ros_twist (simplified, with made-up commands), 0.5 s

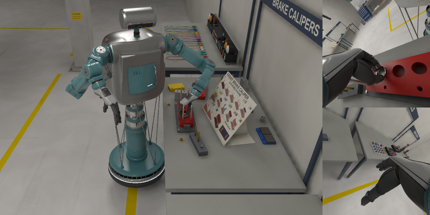R 583 -386 318, 0 0 -100, 98 18 0, 96, tips 15 -12 123, 21 106 124, 4 106 125. L 421 146 69, 1 -1 -100, -1 100 -1, 21, tips 15 -28 124, 23 -64 125, 6 -64 125. Base. Camera 1676 -768 1074, -73 43 -53, 50 86 1

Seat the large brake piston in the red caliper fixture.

right_twist: {linear: {x: 0.000, y: 0.000, z: 0.000}, angular: {x: 0.00, y: 0.00, z: 0.00}}
right_gripper: {position: 0.096}
right_thumb: {thumb_x: 0.000, thumb_y: 0.000, thumb_z: 0.000}
right_index: {index_x: 0.000, index_y: 0.000, index_z: 0.000}
right_middle: {middle_x: 0.000, middle_y: 0.000, middle_z: 0.000}
left_twist: {linear: {x: 0.000, y: 0.000, z: 0.134}, angular: {x: 0.00, y: 0.00, z: 0.06}}
left_gripper: {position: 0.050}
left_thumb: {thumb_x: -0.001, thumb_y: 0.026, thumb_z: -0.001}
left_index: {index_x: 0.000, index_y: -0.006, index_z: -0.004}
left_middle: {middle_x: -0.001, middle_y: -0.019, middle_z: -0.005}
cmd_vel: {linear: {x: 0.000, y: 0.000}, angular: {z: 0.000}}
